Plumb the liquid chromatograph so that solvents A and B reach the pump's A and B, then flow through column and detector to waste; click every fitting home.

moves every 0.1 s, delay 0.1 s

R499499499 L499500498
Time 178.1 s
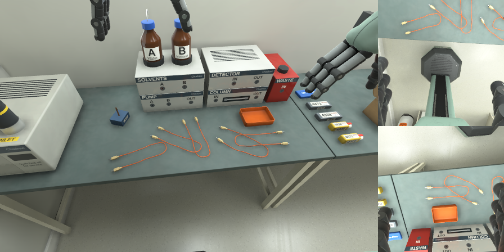C549 R587563333500600500401500489126t500425645i523574647m500574647r477574647e606484258 L480530334501600500600499509126t500576645i523426647m500426647r477426647e452475262

R499497499 L499498498
R499493498e499494502 L499493499e502495501
R499486498e500487502 L499487499e500488502
R499480498e500481502 L498481498e500482503
R499476499e498479502 L498477498e504480501
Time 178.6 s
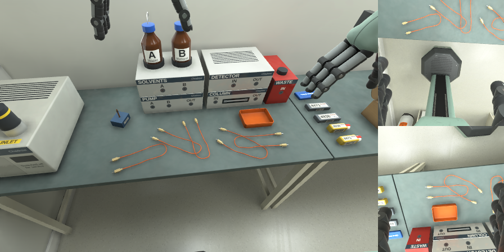C549 R587562333500600500401500489126t500425645i523574647m500574647r477574647e606484258 L480530334501600500600499509126t500576645i523426647m500426647r477426647e452475262

R499472499e496476501 L499472498e510479497
R499475499e497478502 L499475498e508480499
R499478498e499480502 L499478498e502481502
R498480499e500480502 L499480499e500481502
R498479499e499480502 L498479499e501481502
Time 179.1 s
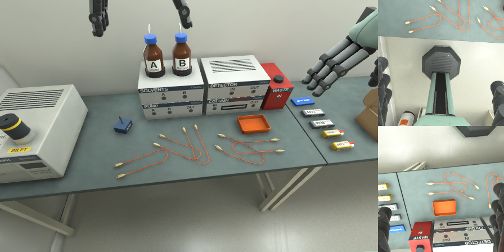C549 R587561333500600500401500489126t500425645i523574647m500574647r477574647e605483258 L480528334501600500600499510126t500576645i523426647m500426647r477426647e454474261

R499478498e499480502 L498479499e502481501
R499480498e500481502 L499480498e500481502
R499478499e499479502 L499479498e502480502
R499479499e499479502 L499479498e501480502
R499479498e499480502 L499479499e501480502
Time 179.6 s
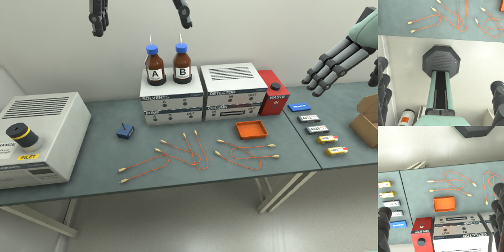C549 R587561333500600500401500489126t500425645i523574647m500574647r477574647e605483258 L480528334500600500600500509126t500576645i523426647m500426647r477426647e454474261

R499479498e500480502 L498479499e500481502
R498478499e499480502 L498479498e502481502
R498479499e500480503 L499480498e500481503
R499483498e502481503 L499483498e496481505
R499487498e503484503 L499487498e492483506
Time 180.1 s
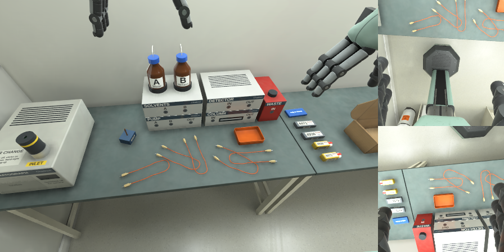C549 R587561333500600500401500489126t500425645i523574647m500574647r477574647e605485258 L480529334501600500600499509126t500576645i523426647m500426647r477426647e454476261

R499493499 L499494498e496492505
hold
hold
hold
hold
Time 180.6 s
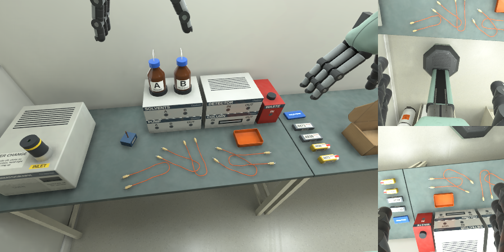C549 R587563333500600499401500489126t500425645i523574647m500574647r477574647e606484258 L480530334501600500600499509126t500576645i523426647m500426647r477426647e452475262

hold
B504498500
B513492501
B525485501
B535479502
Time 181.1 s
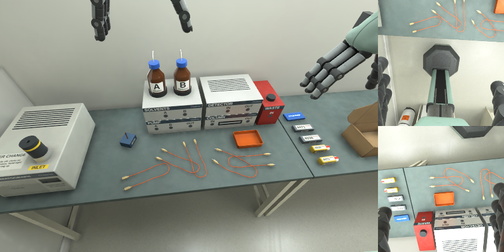C548 R588562334500600500401500489126t500425645i523574647m500574647r477574647e607484260 L480530334501600501600499510126t500576645i523426647m500426647r477426647e452475263

B544474502
B547472503
B548471503
B546473502
B541476502
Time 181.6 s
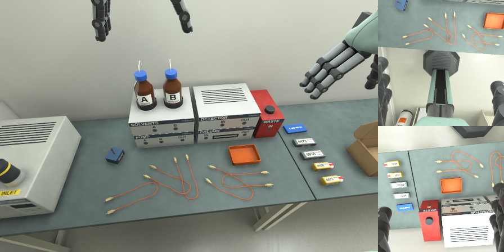C549 R587563333500600499401500489126t500425645i523574647m500574647r477574647e604484255 L480531334500600499600500509126t500576645i523426647m500426647r477426647e450475258

B531481502
B522486502
B511494501
hold
hold
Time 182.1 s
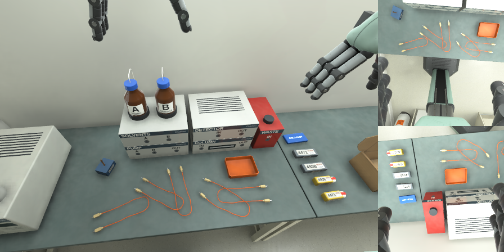C549 R587563332500600499401500489126t500425645i523574647m500574647r477574647e606484256 L479530333500600500600500509126t500576645i523426647m500426647r477426647e450474260

hold
hold
hold
hold
hold
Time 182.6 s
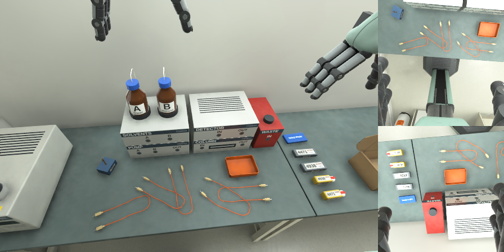C549 R588563333500600499401500489126t500425645i523574647m500574647r477574647e606484259 L480530334501600500600499509126t500576645i523426647m500426647r477426647e452475262

hold
hold
R498498497
Li500497499r500497499
L500501500i500489495r500489495
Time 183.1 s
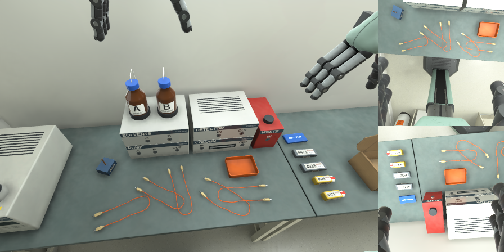C549 R587563333500600500401500489126t500425645i523574647m500574647r477574647e607484259 L480530334501600500600499509126t500576645i523426647m500426647r477426647e452475262

Li500482491r500482491
Li500481489r500481489
Li500485490r500485490
Li500489492r500489492
Li500491493r500491493
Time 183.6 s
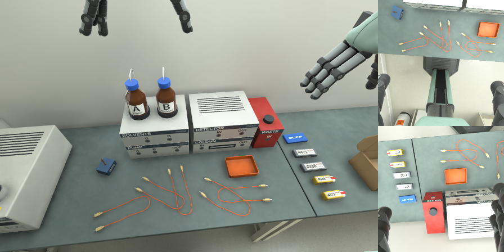C549 R587563333500600499401500489126t500425645i523574647m500574647r477574647e606484258 L480530334501600500600500509126t500576645i523404635m500426647r477404635e451475262

hold
hold
Ri500503499r500503499
Ri500512495r500512495
Ri500518491r500518491
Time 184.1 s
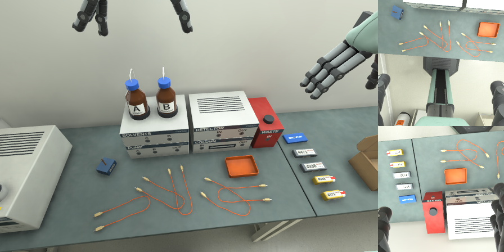C549 R587563333500600499401500489126t500425645i523577646m500574647r477577646e606484258 L480530334501600500600500509126t500576645i523398630m500426647r477398630e452475262

Ri500518490r500518490
Ri500518487r500518487
Ri500513490r500513490
Ri500507494r500507494
Ri500504496r500504496
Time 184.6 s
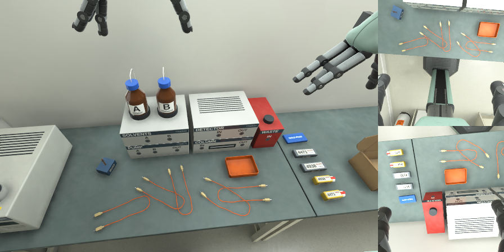C549 R587563333500600500401500489126t500424645i523601631m500574647r477601631e606484259 L480530334501600500600499509126t500576645i523398630m500426647r477398630e452475262

Rt500501500 Lt500499500m500501500
Rt500504500m500496500 L498499498t500496500m500504500
R499497498t500508500m500493500 L498498498t500493500m500508500
Rt500510500m500490500 L499498498t500490500m500510500
Rt500511500m500490500 Lt500489500m500510500
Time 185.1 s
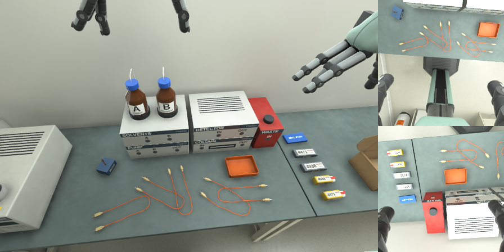C549 R588562333500600500401500489121t500430645i523603629m500568647r477603629e606484258 L480530334501600500600499510121t500570645i523398630m500432647r477398630e452475262

Rt500509500m500489500 Lt500491500m500510500
Rt500508500m500489500 Lt500492500m500511500
Rt500506499m500489499 Lt500494500m500511500
Rt500506499m500489499 Lt500494499m500511500
R498499498t500506500m500489500 L498499498t500494499m500511497
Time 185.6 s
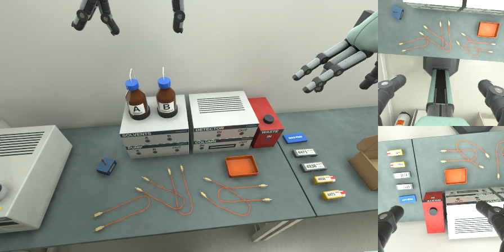C549 R588562333500600500401500489092t500442645i523603629m500552647r477603629e606484258 L480530334501600500600499509092t500558646i523398630m500448647r477398630e452475262

R497498497t500507500m500489500 L497499497t500493499m500511493
Rt500508500m500489500 Lt500492500m500511489
Rt500509500m500488500 Lt500491499m500511486
Rt500509500m500488500 Lt500491496m500510490
Rt500509500m500489500 L499500498t500491493m500504495
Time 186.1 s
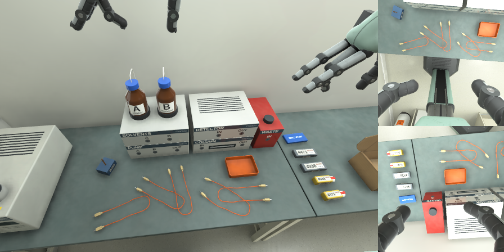C549 R587562333500600500401500489064t500453645i523603629m500534647r477603629e606484258 L479530334501600500600499509061t500547644i523398630m500468632r477398630e452474261

Rt500509500m500495500 Lt500491490m500504498
Rt500509500m500496500 Lt500490488
R499500498t500510500 Lt500490490
R501503499501502501500t500511500m500498500 Lt500492497m500504499
R503507501501504503500t500504499i500500501m500494499r500500501e507505500 Lt500490501i500502502m500519492r500502502
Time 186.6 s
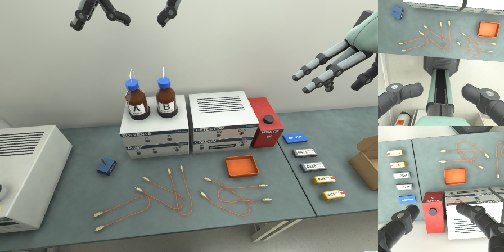C549 R587562333500600500401500490046t500464645i523603629m500527646r477603629e606484258 L479530334501600500600499509043t500533631i523398630m500472630r477398630e452474261

R505512502501506505500t500518495i500498502m500472490r500498502e510508500 Lt500504502i500499499m500500501r500499499
R506517503502508506500t500502499i500500501m500500501r500500501e516512499 Lt500502498i500499499r500499499
R505522505503510508500t500503500m500501501e521516497 Lt500497497m500494504
R504526505503512510500t500498502m500515504e523520496 Lt500498497m500496501
R501531505503514513500e526524496 Lt500499499m500497500
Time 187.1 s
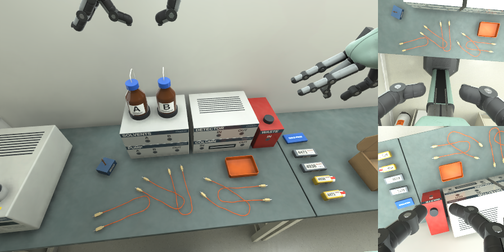C549 R590572336488599504401488504029t500472644i523602630m500519646r477602630e614489257 L479530334501600500600499509037t500530630i523399630m500475631r477399630e452474261

R497535506503516515500e529529496
R492537506502518517500i500502498r500502498e530534496
R485539506501519520500e529539496
R479541508501519522500e528542496
R477545512503518523500e527548498
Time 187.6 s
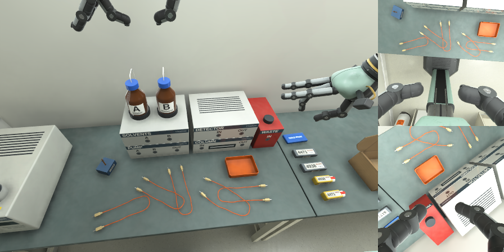C549 R584595341457589516420454538036t500472645i523601631m500526646r477601631e632511254 L479530334501600500600499510040t500529629i523399630m500472631r477399630e451474262

R479548516506519523500e525552497
R480550518507522523500e522556497
R478550517506525524500e519559496
R475546514504526525500e513560498
R472541510502527525500e508560499
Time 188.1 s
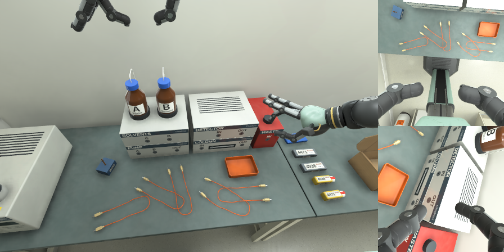C549 R573619350437564543463426556036t500472645i523601631m500526646r477601631e641534252 L479530334501600500600499509040t500529629i523399630m500472631r477399630e451474262

R471539506499528526500
R471535502496529527500
R474533497494528526500e495556500
R475532492492527525500e492552501
R475530488491526524500e489550502
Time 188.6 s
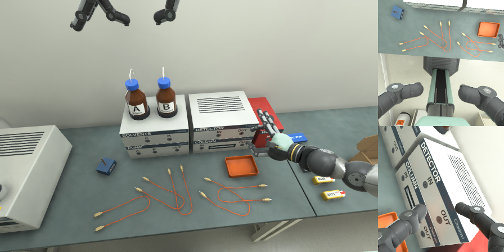C549 R559638352443538573533429563036t500472645i523601631m500526646r477601631e642566252 L479530334501600500600499509040t500529629i523399630m500472631r477399630e451475262

R477528484489524523500e486547501
R479525482489521521500e485541501 L499499498
R480524481489519519500e485537502
R482521481489517516500e485532502
R485518481490514513500e487525502
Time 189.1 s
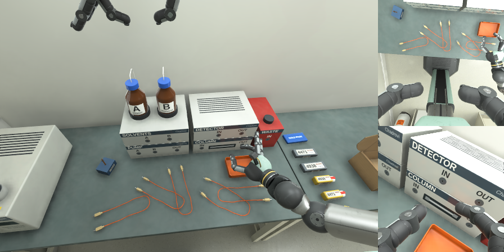C549 R548653344462536585579465550036t500472645i523601631m500526646r477601631e636589253 L479530334501600500600499510040t500529629i523399630m500472631r477399630e452474262

R487515482492511511500e488520502
R489511486494509508500e490516501
R492508490495506506500e493511501
R495504494497503503500e497505501
R498501497
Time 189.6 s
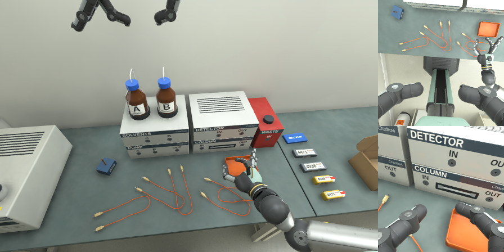C549 R543660337470542586591485539036t500472645i523601631m500526646r477601631e630599253 L479530334501600500600499509040t500529629i523399630m500472631r477399630e452474262

hold
hold
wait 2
L498501499500499500500
L498502500500497500500
L498504501500495500500e501501502
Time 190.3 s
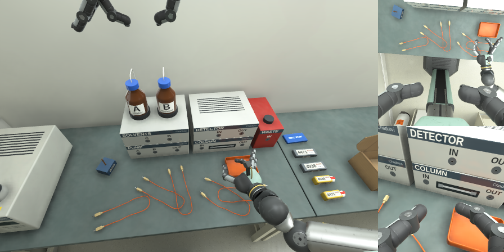C549 R542660336470542586591485538036t500472645i523601631m500526646r477601631e630600254 L479530334500600500599500511040t500529629i523399630m500472631r477399630e452475262

L498507502500493501500e500502503
L498508503500491501500e500503507
L498510505500489501500e500504510
L498513506500487501500e499505512
L498515506500485501500e499505514
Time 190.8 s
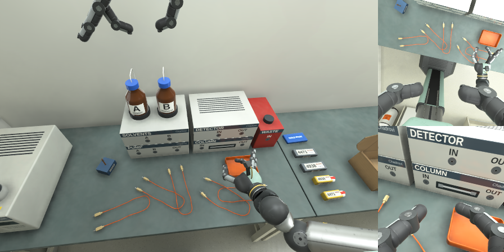C549 R543660337470542586591485538036t500472645i523601631m500526646r477601631e630600254 L479535337499600499596502527040t500529629i523399630m500472631r477399630e451476265

L498516507500483502500e499507514
L498518508500481502500e499508514
L498520508500480502500e498509515
L498521508500478502500e497510516
L498523509501477502500e497511518
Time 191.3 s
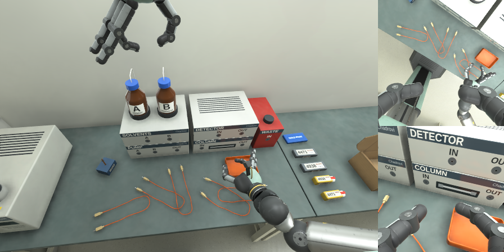C549 R542660336470542586591485538036t500472645i523601631m500526646r477601631e630600253 L478545342496600497581505559040t500529629i523399630m500472631r477399630e449480272

L499525509501476502500e496513518
L499526509501474502500e496514519
L499527509502473502500e496514519
L500528509502472502500e496515518
L501529508502471502500e497517519
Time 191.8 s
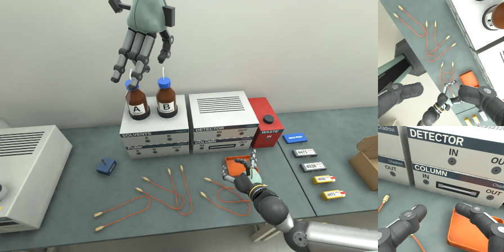C549 R543660336470542586591485538036t500472645i523601631m500526646r477601631e630600253 L478560348493600496544506590040t500529629i523399630m500472631r477399630e447486281

L501529508503471502500e496517519
L502529508503471501500e495518518
L502531507503469501500e496519518
L502531506503469501500e496520518
L502531505503469501500e496520517
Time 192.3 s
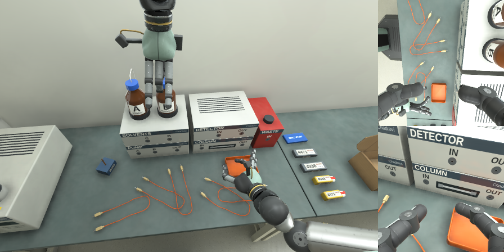C549 R543660336470542586591485538036t500472645i523601631m500526646r477601631e630600253 L480577353493600496488503599040t500529629i523399630m500472631r477399630e444495291

L503530505503469500500e496521516
L504530504503469500500e496521515
L504528503503470500500e497521514
L504528502503470500500e497521514
L504527502503471500500e496521512
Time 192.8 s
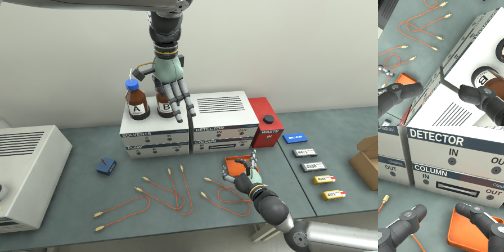C549 R543660336470542586591485538036t500472645i523601631m500526646r477601631e630600253 L483593356494600497435499576040t500529629i523399630m500472631r477399630e441506299

L504526501503472499500e496520511
L504525500502472499500e497520510
L504523500502473499500e498519510
L504522500502475499500e497518508
L504521499502477499500
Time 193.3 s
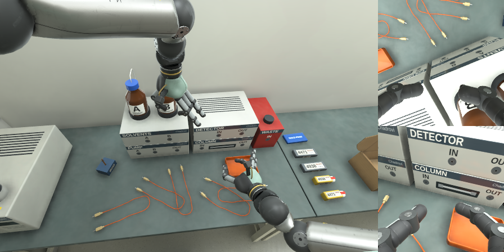C549 R543660336470542586591485538036t500472645i523601631m500526646r477601631e630600253 L486608357496600498406497533040t500529629i523399630m500472631r477399630e439517305

L503519498502479499500
L503516498502480499500
L502515498501482499500
L502513498501484499500
L502511499501486499500
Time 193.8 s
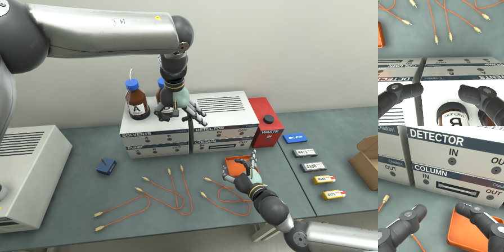C549 R543660336470542586591485538036t500472645i523601631m500526646r477601631e630600253 L488618357498600499400498495040t500529629i523399630m500472631r477399630e437525308

L501509498501488499500
L501507498501491499500
L501506498500493499500e501504501
L500504498500495499500
hold
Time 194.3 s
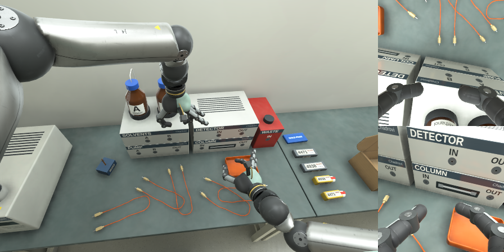C549 R543660336470542586591485538036t500472645i523601631m500526646r477601631e630600253 L489623357500600500403500476040t500529629i523399630m500472631r477399630e436529309

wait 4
L499498499
hold
L499499499
hold
hold
L499506499e504500500
